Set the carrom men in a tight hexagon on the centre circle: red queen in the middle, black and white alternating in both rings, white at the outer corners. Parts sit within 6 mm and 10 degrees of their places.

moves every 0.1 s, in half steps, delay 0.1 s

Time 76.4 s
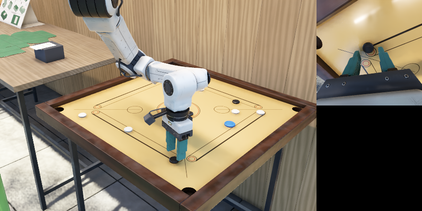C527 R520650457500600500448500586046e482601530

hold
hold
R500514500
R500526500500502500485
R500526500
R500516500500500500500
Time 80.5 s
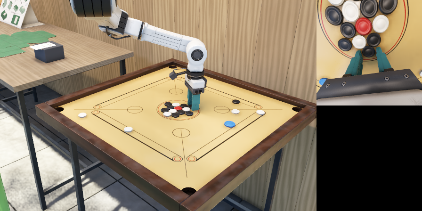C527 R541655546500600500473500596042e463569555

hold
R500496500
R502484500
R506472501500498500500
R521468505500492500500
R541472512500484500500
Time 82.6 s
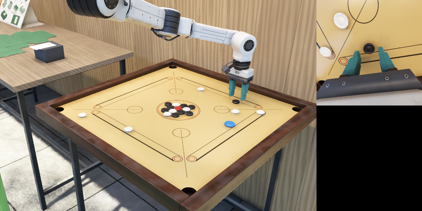C527 R588650560500600500428500570046e512567541

R500508500
R500520502
R502526502500500500485
R502520500
R500512500
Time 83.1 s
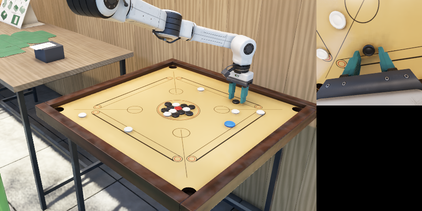C527 R589654560500600500428500570046e513569539

hold
hold
R500500500500500500496
hold
R498496500500498500496
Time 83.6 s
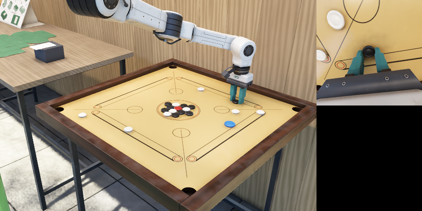C527 R589655560500600500428500570031e513569539

R492484499500492500500
R480472499500486500500e467484529
R450464498500482500500
R419464498500480500500
R403472499498478500500
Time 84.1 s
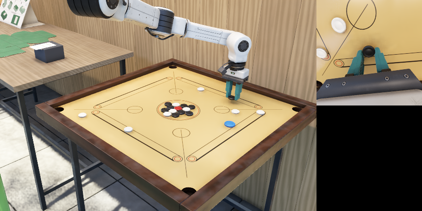C527 R581649560500600501421500562030e506567545

R397484496498478502500
R395492496498478502500e394502530
R397496496500478500500
R397500498500478500500
R397506496498478502500
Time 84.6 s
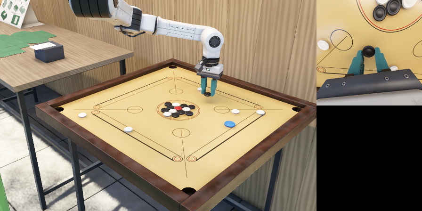C527 R555646559501600501411500545030e477568555

R397512496498478502500e401510497
R403516497500478502500e408508492
R425520499500480500500e431510489
R454522499500484500500
R480516501
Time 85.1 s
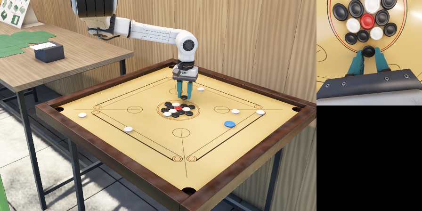C527 R532650558500600500404500527030e452571553

R494506499500496502500
hold
R500498500500500500500
hold
hold
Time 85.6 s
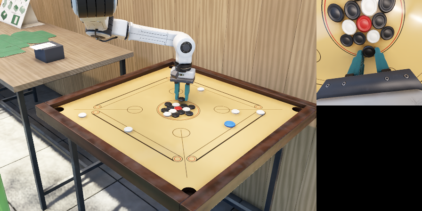C527 R530652559500600500403500524030e450572553

R501512496
R499522494500500500511
R499518494
R498508498500500500516
hold
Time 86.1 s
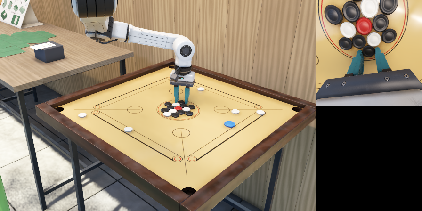C527 R530655558500600500403500524037e450574552

hold
hold
R500496500
R500484502
R503472507
R515468523500506500500
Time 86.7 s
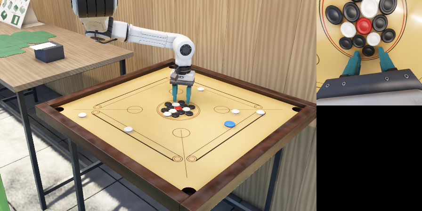C527 R530653558500600500403500524046e450573552

R528470539500510500500
R543478559500514500500e548476516
R555484575500514500500e567476514
R562490584500516500500e577482510
R562496584500516498500e584488505
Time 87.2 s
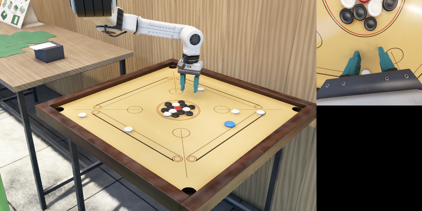C527 R540647572500600499406500534046e460568555

R562502584502516498500e591490498
R560506582502516500500e601492489
R547514564502514500500e585498485
R530518541502512498500
R513512520
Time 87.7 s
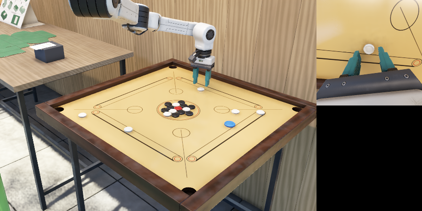C527 R554649591500600499412500547046e484566554

hold
R500500502500500500500
hold
hold
hold
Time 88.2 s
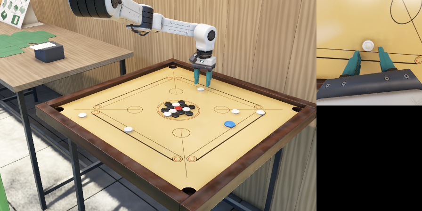C527 R555650593500600500413500549046e488566553

R500514500
R500526500500500500485
R500526498
R500518498
R500508500
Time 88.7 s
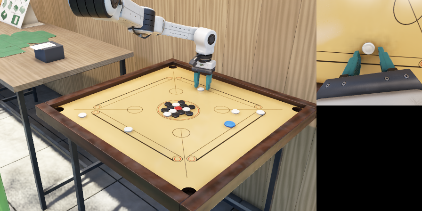C527 R555654593500600499413500549046e490568551

hold
hold
R500498500502500500495
hold
R500500500500500500500
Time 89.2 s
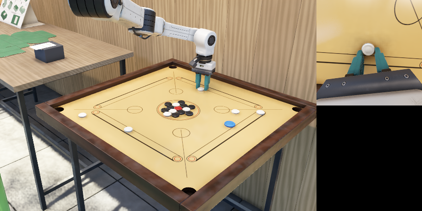C527 R555655593500600500413500549031e490569551

hold
R497490495500502500500
R496474489500508500500
R486462472500512500500
R475460441500514500500e428484523
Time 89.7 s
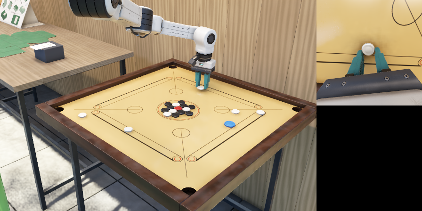C527 R555652592500600500414500552030e487568552

R465468416498514500500e416488519
R458480402498516500500e419498512
R457496398498516500500e428504505
R457510396498516502500e439510499
R463520409498516502500
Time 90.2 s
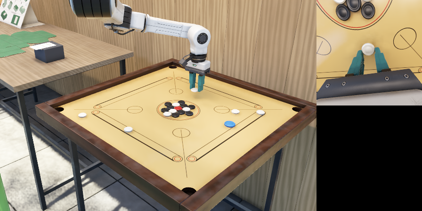C527 R545647569501600501422500563030e467566556

R473526437498514502500
R485524465500510500500
R494514485
hold
hold
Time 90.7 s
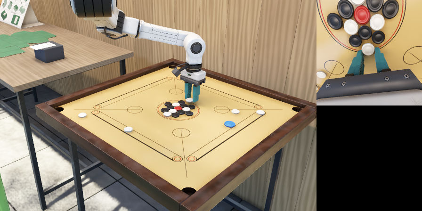C527 R540652557500600500428500570030e461570555

R498512498
R497522495500500500511
R497520495
R496508497500500500516
hold
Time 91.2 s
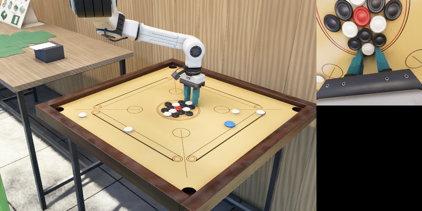C527 R540655556500600500428500570037e461572554

hold
hold
R500496500
R502484500
R506472501500502500500
R521470495500508500500
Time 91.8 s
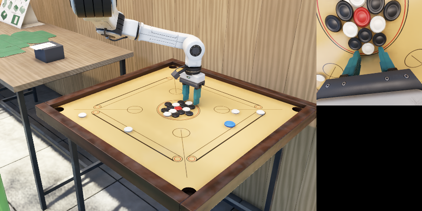C527 R540653556500600500428500570046e460571554

R539474484500516500500
R563478473500522500500e564484506
R580484468500524500500e581486500
R589488463500526500500e590490494
R589492463500526500500
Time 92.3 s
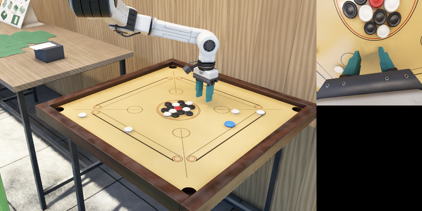C527 R554648551500600500441500581046e472568555

R589496463500526500500
R587500461500526500500
R589504461500526500500
R584508465500524498500e584496467
R565514474500522498500
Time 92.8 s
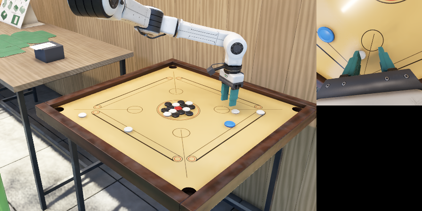C527 R578648541499600499462500593046e496567549

R541516484500520500500
R520512491500512500500
hold
R500500500
hold
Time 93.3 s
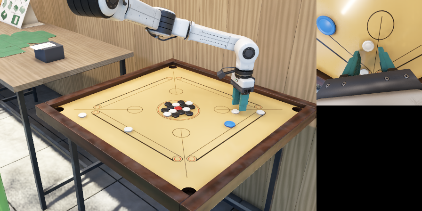C527 R586650538500600500473500596046e507568544

hold
R500512500
R500524500500500498485
R498524500
R500516500
R500508500
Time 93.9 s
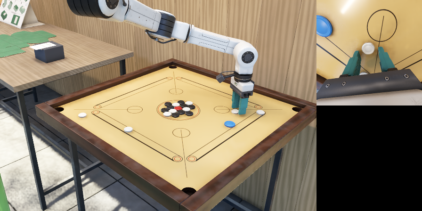C527 R586654538500600500473500596046e507570543

hold
hold
R500500500500500500495
hold
R498496500500502500500
